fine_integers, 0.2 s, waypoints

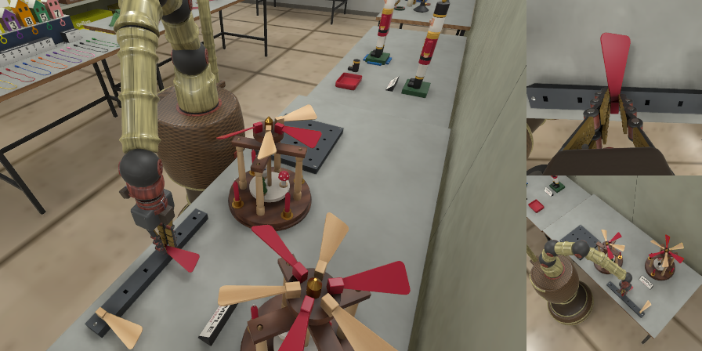R 323 -548 44, -7 -1 -100, 8 -100 0, 15. Base. Camera 814 -846 726, -38 65 -66, 87 48 -3
32272,-54843,4370,31307,1283,-1126,1479,0,0,0

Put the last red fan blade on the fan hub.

32320,-54614,6387,31301,1282,-1090,0,7,21,5
